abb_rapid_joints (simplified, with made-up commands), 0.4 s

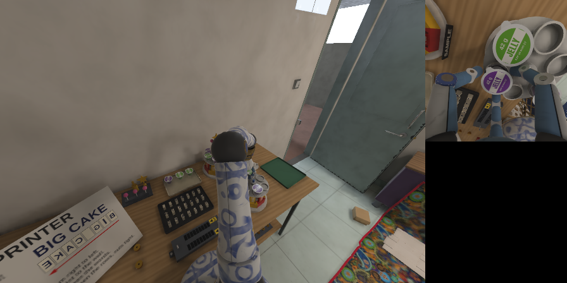R joints 17 34 -34 95 21 57 127, 425 -328 151, 1 -2 -100, -100 8 -1, 55, tips 0 -36 147, 32 18 146, -30 18 146. Torso joints 524. Base. Camera 17 107 769, 73 -42 -55, -50 -87 0
MoveAbsJ [17.4,34.1,-33.6,94.6,21.2,56.8,126.6], v10, fine, tool0;
g_MoveTo 55.2;
Set_thumb [0.0,-35.6,146.5];
Set_index [31.5,17.8,146.3];
Set_middle [-30.0,17.7,146.3];
Set_torso [524.3];
Set_base [0.0,0.0,0.0];

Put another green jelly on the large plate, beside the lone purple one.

MoveAbsJ [17.3,33.8,-33.7,94.4,21.0,57.2,126.7], v10, fine, tool0;
g_MoveTo 59.6;
Set_thumb [0.0,-37.9,146.5];
Set_index [32.5,18.8,146.3];
Set_middle [-31.7,19.0,146.3];
